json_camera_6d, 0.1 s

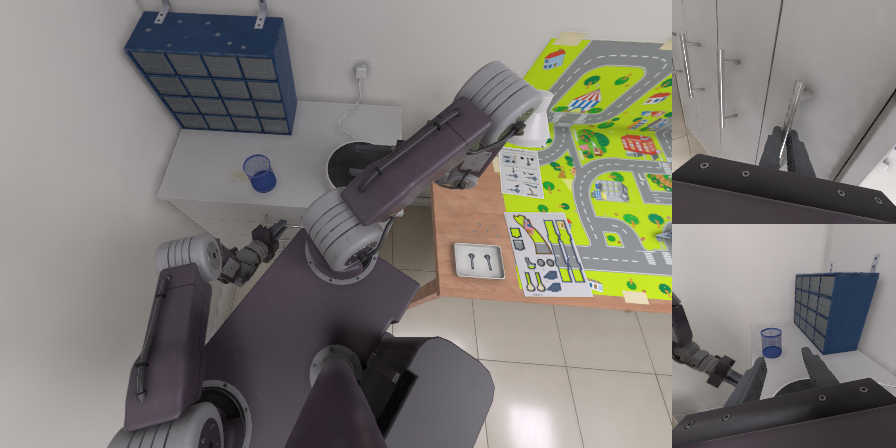R 57 -169 724, -93 -18 34, 24 -96 15, 55. L -188 5 961, 34 -49 80, 4 -84 -54, 11. Camera 937, 0 -38 -92
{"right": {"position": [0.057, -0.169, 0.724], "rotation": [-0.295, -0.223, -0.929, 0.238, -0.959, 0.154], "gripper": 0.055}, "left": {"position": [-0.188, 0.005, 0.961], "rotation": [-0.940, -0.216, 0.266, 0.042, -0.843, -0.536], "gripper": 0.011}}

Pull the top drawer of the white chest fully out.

{"right": {"position": [0.056, -0.168, 0.724], "rotation": [-0.298, -0.221, -0.929, 0.238, -0.959, 0.152], "gripper": 0.055}, "left": {"position": [-0.188, 0.008, 0.962], "rotation": [-0.940, -0.214, 0.267, 0.042, -0.846, -0.531], "gripper": 0.000}}
